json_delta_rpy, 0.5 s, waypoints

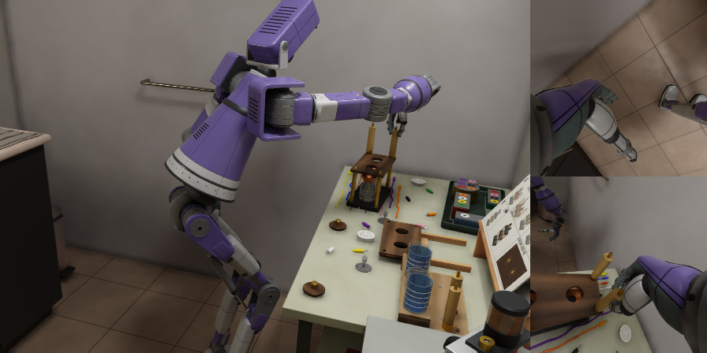R 634 -36 1012, 0 0 -100, -8 100 0, 21, tips 15 28 125, 24 64 126, 6 64 126, -10 40 65. L 17 365 485, -53 -61 -59, -30 -52 80, 96, tips 15 12 123, 21 -106 124, 4 -106 125, -13 -107 122. Base. Camera -553 -1482 1512, 38 85 -37, 92 -39 5

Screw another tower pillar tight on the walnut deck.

{"right": {"position": {"x": 0.5, "y": 0.1, "z": 0.5}, "rotation": {"roll": 0.0, "pitch": 0.0, "yaw": -2.0}, "grip": 0.03, "thumb": {"thumb_x": 0.9, "thumb_y": 10.9, "thumb_z": -3.1}, "index": {"index_x": -1.1, "index_y": -8.5, "index_z": -2.0}, "middle": {"middle_x": 0.1, "middle_y": -7.3, "middle_z": -2.0}, "ring": {"ring_x": 0.0, "ring_y": 0.0, "ring_z": -3.0}}, "left": {"position": {"x": 0.5, "y": 0.2, "z": 0.3}}, "base": {"forward": -0.1, "left": -0.2, "turn_left": 0.0}}
